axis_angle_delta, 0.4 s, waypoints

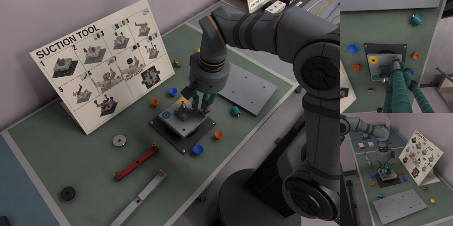R 176 -370 84, 1 -1 -100, -71 71 -1, 22. Camera 550 -136 675, -41 -41 -82, -71 70 0

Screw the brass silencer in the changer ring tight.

position: 0.1 0.0 0.0; rotation: -0.01 0.01 1.00 54.5; gripper: 2.2
